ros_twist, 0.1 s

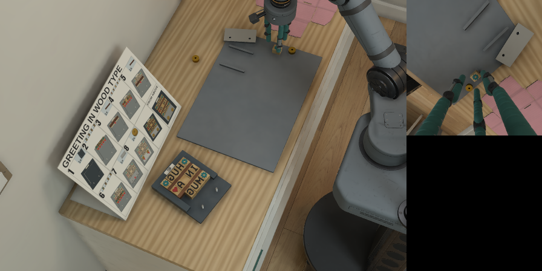R 490 -306 74, 0 1 -100, 100 -2 0, 46. Base. Camera 142 825 1644, 24 -40 -88, -91 -41 -6

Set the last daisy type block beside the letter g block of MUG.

twist: {linear: {x: 0.000, y: -0.006, z: -0.004}, angular: {x: 0.00, y: 0.00, z: 0.00}}
gripper: {position: 0.046}
cmd_vel: {linear: {x: 0.000, y: 0.000}, angular: {z: 0.00}}
